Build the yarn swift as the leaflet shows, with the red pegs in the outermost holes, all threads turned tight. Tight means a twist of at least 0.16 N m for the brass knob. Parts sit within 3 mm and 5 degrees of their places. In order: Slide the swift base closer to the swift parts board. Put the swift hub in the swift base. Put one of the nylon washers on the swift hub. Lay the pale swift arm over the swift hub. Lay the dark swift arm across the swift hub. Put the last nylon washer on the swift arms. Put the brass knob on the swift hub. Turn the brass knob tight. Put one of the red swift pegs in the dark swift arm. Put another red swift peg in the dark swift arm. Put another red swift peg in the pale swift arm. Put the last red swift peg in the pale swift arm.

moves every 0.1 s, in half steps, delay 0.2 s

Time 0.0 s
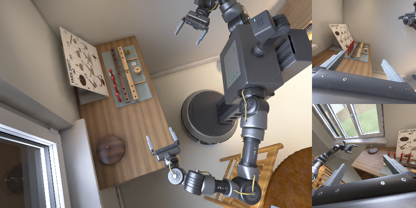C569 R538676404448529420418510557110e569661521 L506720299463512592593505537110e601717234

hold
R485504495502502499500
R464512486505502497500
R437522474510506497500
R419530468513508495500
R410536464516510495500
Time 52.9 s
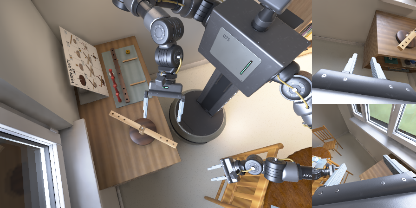C569 R509654293494557418400500508110e475613397 L576746249428567480473500596041e685677250

B500500529
R495500503 B500500518
B500500507
L497498502
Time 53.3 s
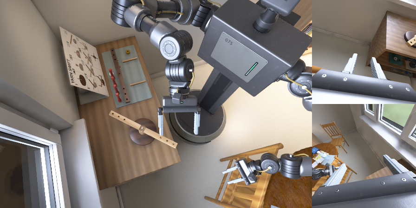C569 R522654281504557418400500495110e475613380 L594747246431567471461500592041e702677261

hold
hold
hold
hold
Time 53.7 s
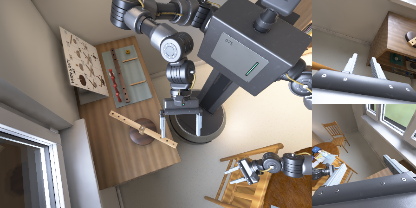C569 R523654280505557418400500494110e475613379 L595746246432567470460500592041e703677262

R482514517500500500460
R461528537502498499460
R441542557502498499460
R432548570503498501460
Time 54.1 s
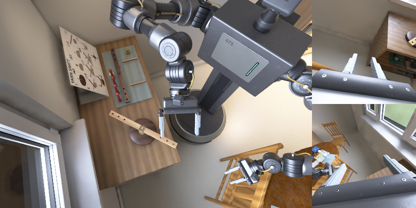C569 R521656282505558418400500494104e474614380 L595746246432567470460500592041e703677262

R430554575503496501460
R435552575503496501474
R436552577504496500500e463550603
R435552579504496500500e472548607
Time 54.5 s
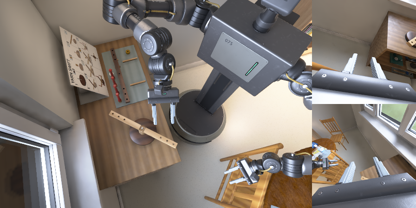C569 R508666296507559419400500492047e464624395 L595746246432567470460500592041e703677262

R435552579504496500500e478550610
R436552581504496500500e485552613
R439550582503496501500e496546609
R437552583503496501500
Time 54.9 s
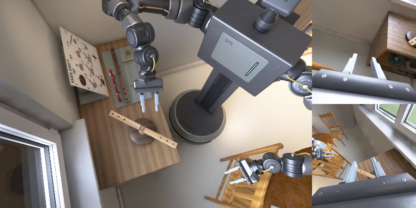C569 R495677312508561421401500489042e457634417 L595746246432567470460500592041e703677262

R438552585504494500500
R440550584505494501500
R442550583505496501500
R443552584504496500500
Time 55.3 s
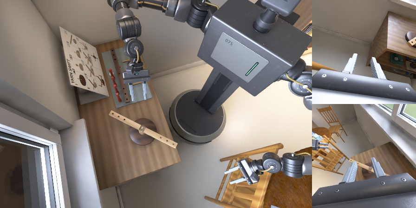C569 R482687329511563423401500486042e458644439 L595746246432567470460500592041e703677262

R444552586504496500500
R444552586505494501500
R445552588505494501500
R446552587504496500500
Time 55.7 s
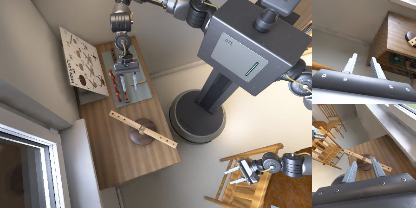C569 R471697346513565425402500483042e463650458 L595746246432567470460500592041e703677262

R446552587504496500500
R448552586505496501500
R448554586505496501500
R447556588505496501500
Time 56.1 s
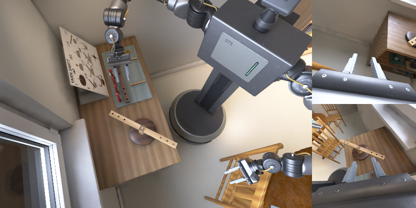C569 R460708364516568428402500479042e470653472 L595746246432567470460500592041e703677262

R449554587505494501500
R449556587
R453556585503496501500
R455558589505496501500
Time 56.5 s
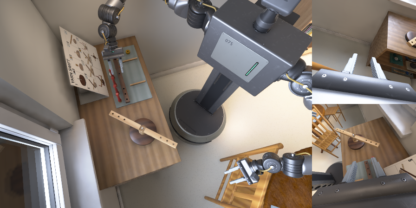C569 R449719382517570431403500475042e475654478 L595746246432567470460500592041e703677262

R458560587505496501500
R458562587505496501500
R458566587504496502500
R463566584503496501500
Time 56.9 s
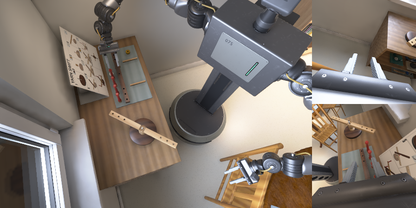C569 R440731400519572433404500473042e476654480 L595746246432567470460500592041e703677262

R468572584503496501500
R475576580505496501500
R486584575
R498586561503498501500
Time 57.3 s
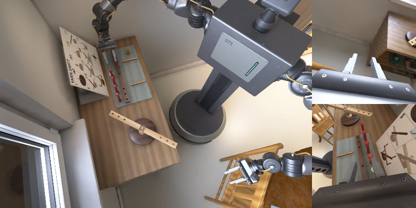C569 R433745417521573435405500470042e474657478 L595746246432567470460500592041e703677262

R514578540503498501500
R522558515e495514491
R520532502
hold
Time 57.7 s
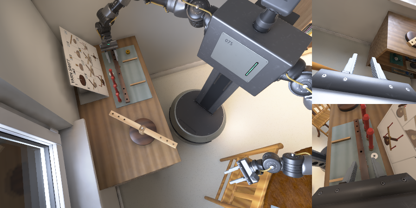C569 R433761428522575437405500468042e472663473 L595746246432567470460500592041e703677262

R503500501
hold
hold
R505520488
R510542473501500502500
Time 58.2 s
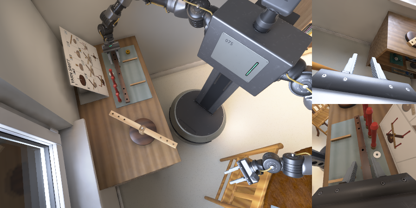C569 R435764428521575437405500468042e472663473 L595746246432567470460500592041e703677262

R515556466
R513554467
R511546475
R508536482
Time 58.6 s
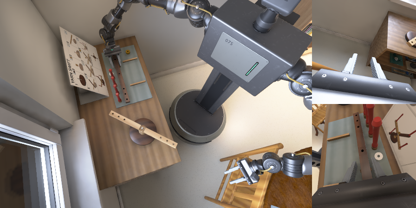C569 R437771424521575438405500468042e470667470 L595746246432567470460500592041e703677262

R504520491
hold
hold
R500500500500500500460
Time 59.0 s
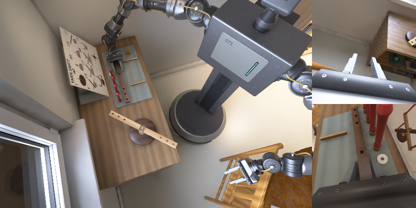C569 R438778419521575438405500468042e469673466 L595746246432567470460500592041e703677262

R500500500500500500460
R500500500500500500460
hold
R499500498500500500470
hold
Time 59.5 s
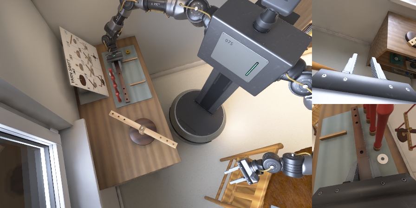C569 R438778419521575438405500468030e469673466 L595746246432567470460500592041e703677262

hold
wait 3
R504478502
R513454502
R534434494
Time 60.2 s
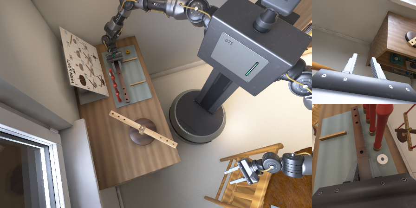C569 R438778419521575438405500468029e469673466 L595746246432567470460500592041e703677262

R556426481
R567428461
R571436443
R565450425497506499500
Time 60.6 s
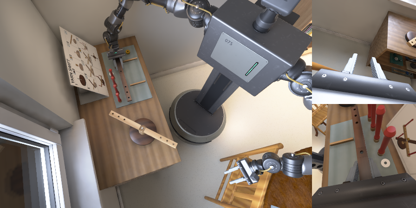C569 R444767418520576438405500468029e472663474 L595746246432567470460500592041e703677262

R559460415497514499500
R557470407497522499500
R553474404497524499500
R548480403497526499500
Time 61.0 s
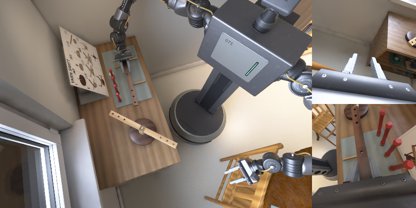C569 R457757404517576437404499473029e477657481 L595746246432567470460500592041e703677262

R543484399497528499500
R540488398497528499500
R539490396497530499500e461528437
R536492396497530499500
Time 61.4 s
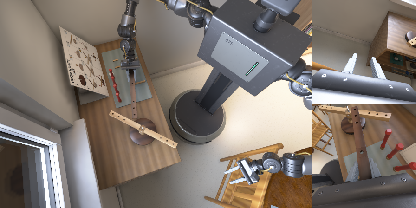C569 R467753384505575434400499492029e474659477 L595746246432567470460500592041e703677262

R531492394498530501500
R529498395498530501500
R526498393498530501500
R521500393498528501500
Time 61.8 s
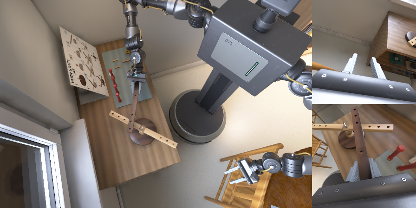C569 R474751363491574434401500513029e466666462 L595746246432567470460500592041e703677262

R516500391498526501500
R513502391498524501500
R508502394498522501500
R503502410498518501500e501506382
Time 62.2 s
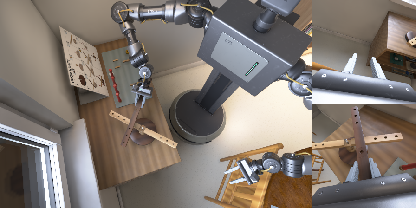C569 R479751341477574436406500533029e459674437 L595746246432567470460500592041e703677262

R500500436498512501500
R499500466
R499500491500502500500
hold
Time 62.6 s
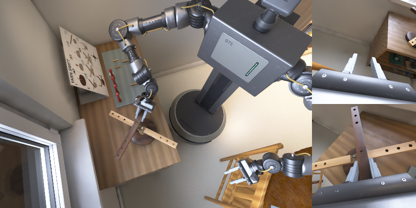C569 R480752323469573439411500545029e459677413 L595746246432567470460500592041e703677262

hold
hold
R519498493500498500500
R535498489
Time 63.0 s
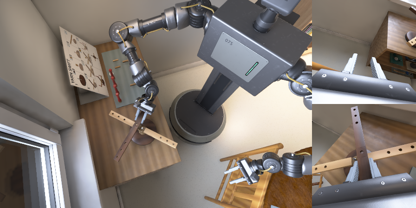C569 R479752321468573440411500546029e459677411 L595746246432567470460500592041e703677262

R541508488498498501500
R532520488498498501500
R518528494
R506524499
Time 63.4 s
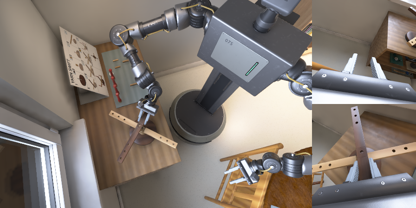C569 R485753320469573439411500545029e460678407 L595746246432567470460500592041e703677262

R501514502
hold
hold
hold
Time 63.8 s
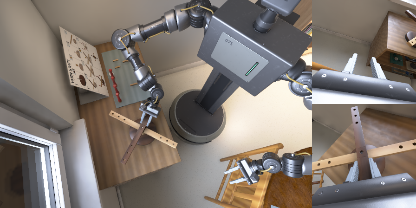C569 R487757319469573439410500545029e462682406 L595746246432567470460500592041e703677262

hold
R500512500
R500522500
R500518500
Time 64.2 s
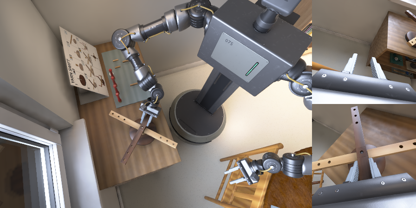C569 R487757319469573439410500545029e462683406 L595746246432567470460500592041e703677262

hold
R501500502
R501500502
hold
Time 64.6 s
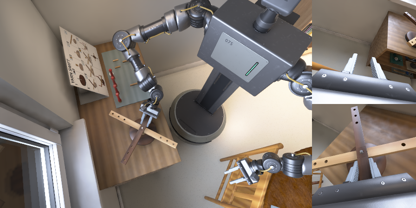C569 R487761319469573439410500544029e462684406 L595746246432567470460500592041e703677262

R500502500
R500506500
R500506500
hold
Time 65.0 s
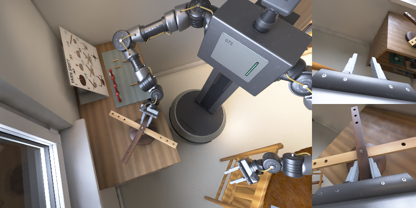C569 R487761319469573439410500544029e462685406 L595746246432567470460500592041e703677262

hold
hold
R500504500
R500510500
hold
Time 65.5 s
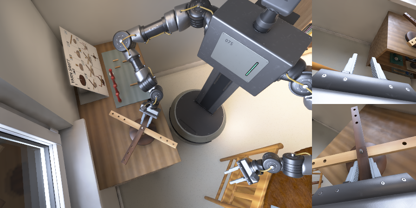C569 R487762319469573439410500544029e463685406 L595746246432567470460500592041e703677262

hold
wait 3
R500500500500500500511
hold
hold
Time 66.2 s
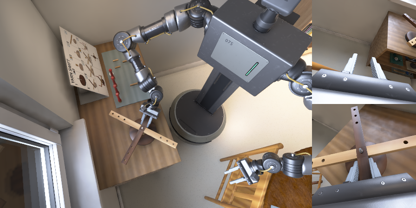C569 R487763319469573439410500544029e463686406 L595746246432567470460500592041e703677262

hold
hold
hold
R504482511500500500503
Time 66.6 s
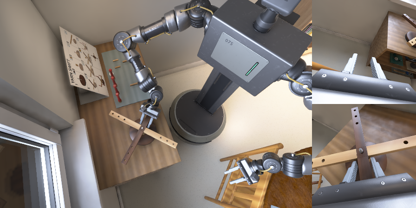C569 R487763319469573439410500544040e463686406 L595746246432567470460500592041e703677262

R508460521e488474511
R500442528500496500500e481456523
R486436531500492500500
R463432544500488500500
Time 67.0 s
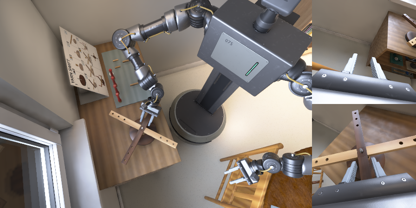C569 R488758321470573438410500544043e462684408 L595746246432567470460500592041e703677262

R445434557502484499500
R432442570502482499500
R429454576500480500500
R429464581500478500500
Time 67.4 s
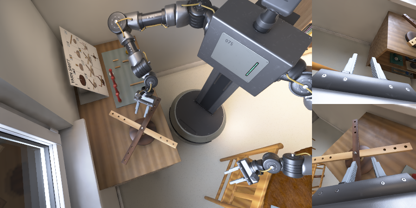C569 R480745331475573436407500536043e458672421 L595746246432567470460500592041e703677262

R430472582500476500500
R428478583500474500500
R427486586500474500500
R430490587502474499500
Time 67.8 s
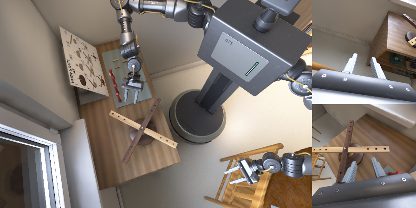C569 R465738348486573433402499521043e460664448 L595746246432567470460500592041e703677262

R430494587502474499500
R430498587502474499500
R429504590500474500500
R432506590499474498500
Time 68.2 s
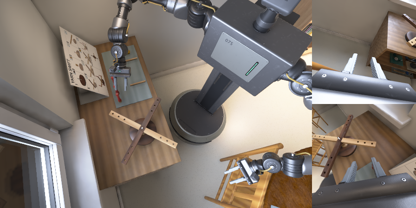C569 R451736365498574432400499502043e467659466 L595746246432567470460500592041e703677262

R433510592500472500500
R435516591502472499500
R437522590502474499500
R439528591502476499500e481502467
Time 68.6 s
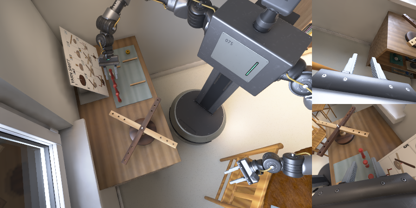C569 R437737384511573433401499483043e470657472 L595746246432567470460500592041e703677262

R442534591500476500500
R447544591501478502500
R456558588503480501500
R476574574503480501500
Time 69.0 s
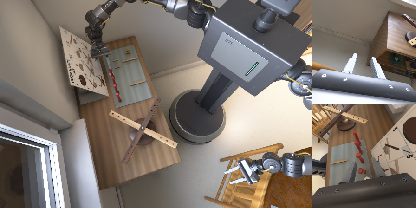C569 R425743403523573436406500467043e467658466 L595746246432567470460500592041e703677262

R494586557503482501500
R515582533503486501500
R524566514502490499500
R520536502500494500500
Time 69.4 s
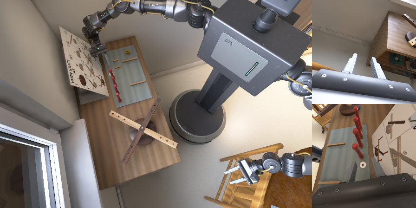C569 R421758417530574440411500455043e462667453 L595746246432567470460500592041e703677262

R511514498
R502502499
hold
hold
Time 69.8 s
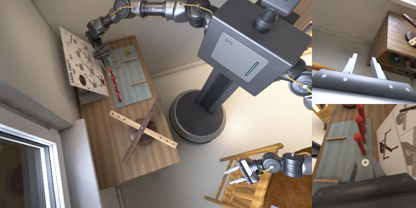C569 R424764418533574441413500451043e463673451 L595746246432567470460500592041e703677262

hold
R504522495
R508544493
R511556487
R511552482500502500500
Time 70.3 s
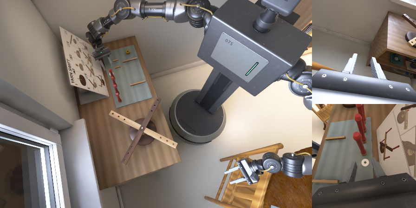C569 R424767417533574441413500451043e463674450 L595746246432567470460500592041e703677262

R511544482
R508532486
R504518491
hold
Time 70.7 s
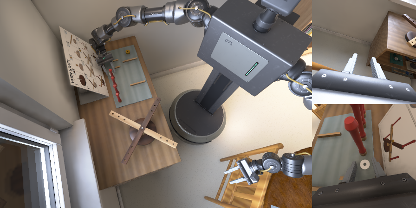C569 R426777414533574441412500452043e464683446 L595746246432567470460500592041e703677262

R502502499501500502460
R502502499500500500460
R500502500500500500460
R498502497500500500469 L500500500
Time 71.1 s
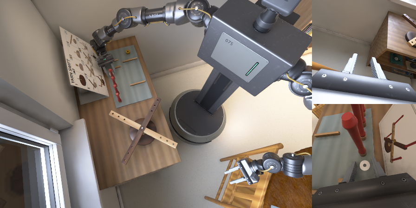C569 R427778413532574441412500452038e465685446 L595746246432567470460500592041e703677262

hold
hold
R499502503
hold
hold
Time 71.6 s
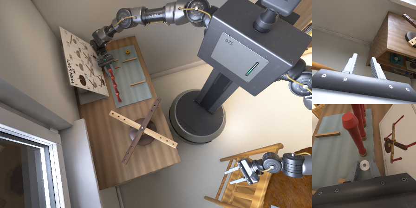C569 R427778413532574441412500452028e464685445 L595746246432567470460500592041e703677262

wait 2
R494480497
R485454495500502500500
R469428486500506500500
R457416474500510500500 L500500500
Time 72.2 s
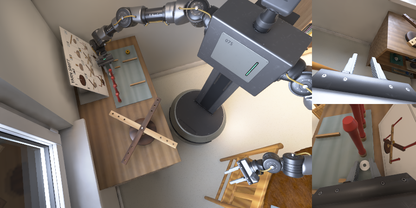C569 R426776413532574441412500452028e464684446 L595746246432567470460500592041e703677262

R450410457500512500500
R452410445500514500500
R463418429500514500500
R477428416500516500500
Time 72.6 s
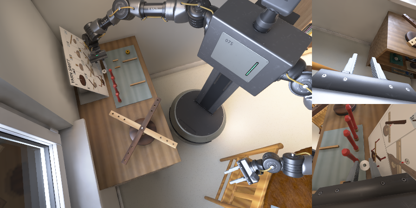C569 R417759407527574439409500459028e461672447 L595746246432567470460500592041e703677262

R493446405500516500500
R509460395500518500500
R524478394500518500500
R535488394500518500500
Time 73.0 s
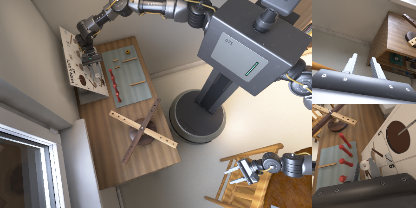C569 R413746389521574437405500469028e459663446 L595746246432567470460500592041e703677262

R546498397498518501500
R553504400498520501500
R562510404497520499500
R565514409499520498500
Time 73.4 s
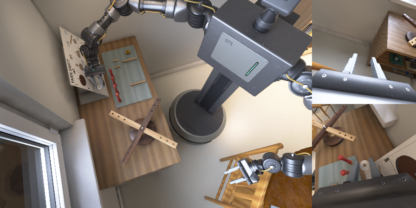C569 R421744368512575435402500482028e460663448 L595746246432567470460500592041e703677262

R570516413500520500500e498512480
R575516417500518500500e495516471
R579516422500518500500e495518468
R581518425500518500500e495524459
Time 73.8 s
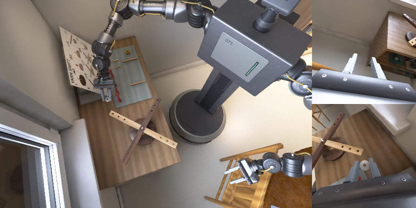C569 R434747349503574433400500496028e460666446 L595746246432567470460500592041e703677262

R587514426498518501500
R590514432498518501500
R592510440500516500500
R596506442500514500500
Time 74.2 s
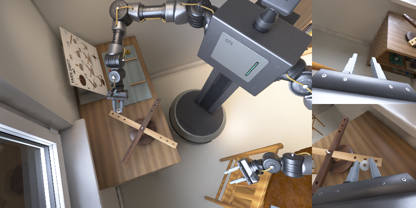C569 R451750334494574433400500509028e459671438 L595746246432567470460500592041e703677262

R597502448500514500500
R597500453500512500500e503522429
R581496464500510500500
R564494474500506500500
